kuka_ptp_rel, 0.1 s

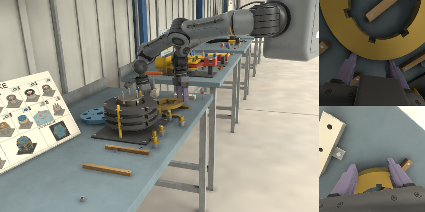R joints 88 -17 -127 43 -63 29 92, 541 66 33, -8 1 -100, -90 44 8, 64. L joints 86 10 -133 34 -62 38 7, 630 255 22, -11 -6 -99, -90 43 7, 64. Torso joints 429. Base. Camera -440 1316 523, 64 -70 -32, -74 -67 -3

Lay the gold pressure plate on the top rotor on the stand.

R: PTP_REL {A1 1.10, A2 0.64, A3 0.87, A4 1.16, A5 -0.73, A6 -0.10, A7 0.00}
R: GRIP(64.0)
L: PTP_REL {A1 1.02, A2 0.22, A3 0.36, A4 0.79, A5 -0.86, A6 -0.05, A7 -0.10}
L: GRIP(64.0)
